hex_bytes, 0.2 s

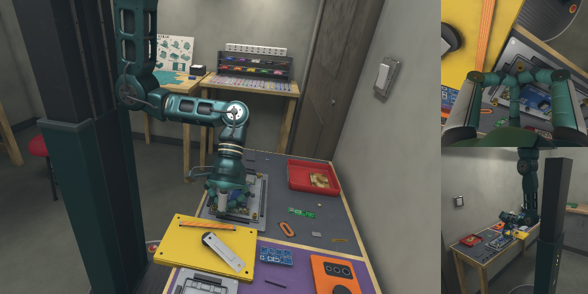R 37 445 479, 0 100 0, 20 0 98, 7, tips 0 -5 134, 14 8 136, -13 7 136. Base. Camera 1305, 3 48 88, 100 -6 0

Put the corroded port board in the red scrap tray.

7FE7FF759800800800FFF800800800800800800800800800800800800
